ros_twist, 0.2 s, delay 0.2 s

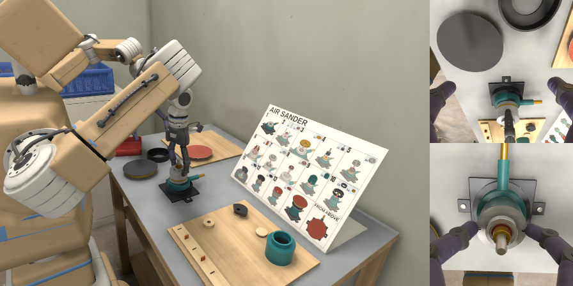R 390 -36 88, 0 0 -100, -1 -100 0, 52, tips 0 -34 146, 0 34 146. L 381 155 137, 0 -34 -94, 100 -1 0, 106, tips 0 61 146, 0 -61 147. Base. Camera 39 -721 524, 53 74 -41, 83 -56 5

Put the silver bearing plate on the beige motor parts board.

right_twist: {linear: {x: 0.000, y: -0.003, z: 0.118}, angular: {x: 0.00, y: 0.00, z: 0.00}}
right_gripper: {position: 0.037}
right_thumb: {thumb_x: 0.000, thumb_y: 0.000, thumb_z: 0.000}
right_index: {index_x: 0.000, index_y: 0.000, index_z: 0.000}
left_twist: {linear: {x: 0.000, y: 0.000, z: 0.000}, angular: {x: 0.00, y: 0.00, z: 0.00}}
left_gripper: {position: 0.106}
left_thumb: {thumb_x: 0.000, thumb_y: 0.000, thumb_z: 0.000}
left_index: {index_x: 0.000, index_y: 0.000, index_z: 0.000}
cmd_vel: {linear: {x: 0.000, y: 0.000}, angular: {z: 0.00}}
